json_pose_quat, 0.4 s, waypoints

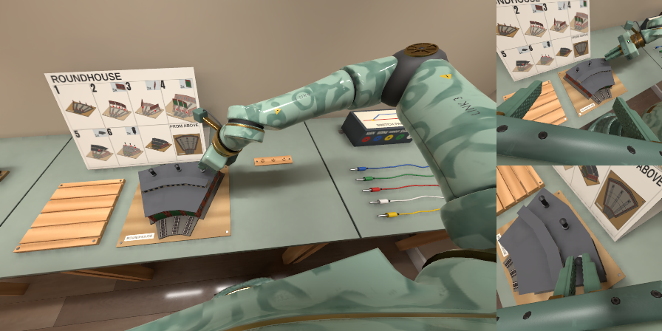R 463 29 104, 32 52 -79, 85 -52 0, 12. L 337 348 323, 54 -54 -64, -71 -70 -1, 110. Base. Camera 143 -18 477, 59 -16 -79, -25 -97 0
{"right": {"position": [0.463, 0.029, 0.104], "rotation": [0.157, -0.824, -0.465, -0.284], "gripper": 0.012}, "left": {"position": [0.337, 0.348, 0.323], "rotation": [0.161, 0.835, -0.351, 0.393], "gripper": 0.110}, "base": [0.000, 0.000, 0.000]}

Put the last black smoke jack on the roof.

{"right": {"position": [0.468, 0.036, 0.095], "rotation": [0.157, -0.824, -0.464, -0.285], "gripper": 0.000}, "left": {"position": [0.337, 0.348, 0.324]}}
